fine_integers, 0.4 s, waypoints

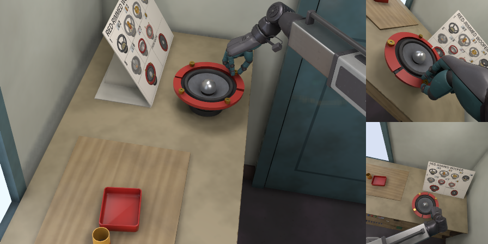R 609 -405 114, -1 -2 -100, 92 39 -2, 8, tips 14 36 121, 24 58 122, 6 60 122, -8 29 65, -17 31 57. Base. Camera 366 818 1059, 23 -68 -70, -92 -37 7
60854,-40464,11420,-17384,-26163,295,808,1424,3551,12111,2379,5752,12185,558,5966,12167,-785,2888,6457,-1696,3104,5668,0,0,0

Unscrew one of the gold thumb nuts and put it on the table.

60988,-40589,11447,-4269,-31023,42,0,1633,5039,11516,2242,5112,11998,558,5385,11928,-811,2874,6346,-1649,3106,5741,10,-8,0
